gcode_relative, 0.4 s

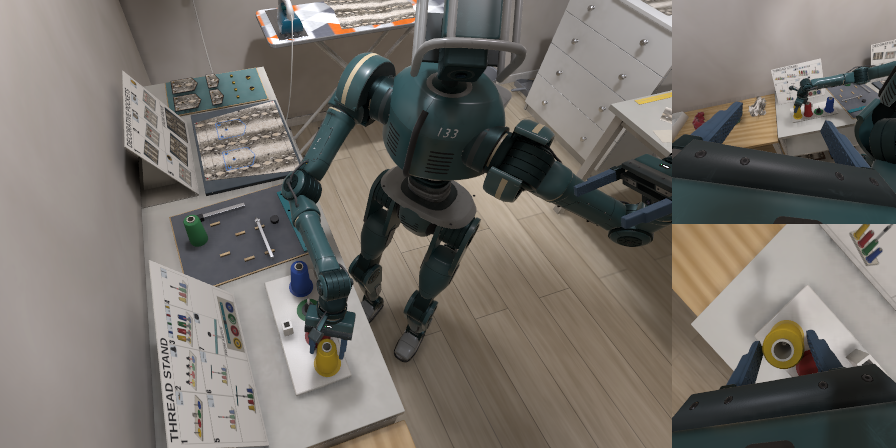R 547 73 102, 31 16 -94, 48 -88 1, 61. L 172 386 550, 78 -54 -33, -63 -68 -38, 110. Base. Camera 830 314 1080, -48 -38 -79, -63 77 1

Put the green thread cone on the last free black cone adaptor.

T1 G91 G1 X-1.1 Y-0.3 Z3.9 A0.0 B0.0 C0.0 S64.2
